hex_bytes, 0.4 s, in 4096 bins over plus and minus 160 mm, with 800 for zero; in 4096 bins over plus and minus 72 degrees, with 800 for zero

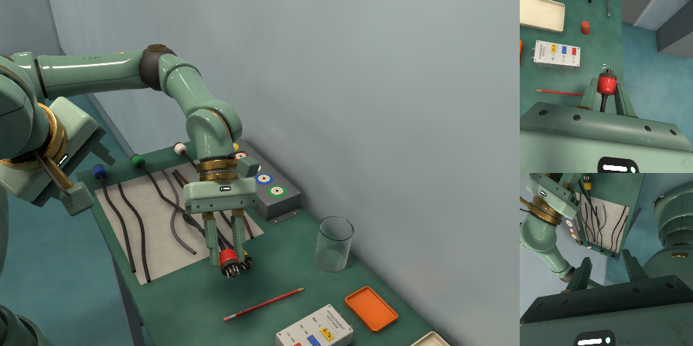R -216 335 445, 7 79 60, -56 53 -63, 56. L -35 498 461, 14 75 -65, -92 -15 -37, 30. Camera 1525, 2 58 81, 100 -3 0

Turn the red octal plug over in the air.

91762C907A9764A8DC7E87B39AD2B65FD78D7D2FFF
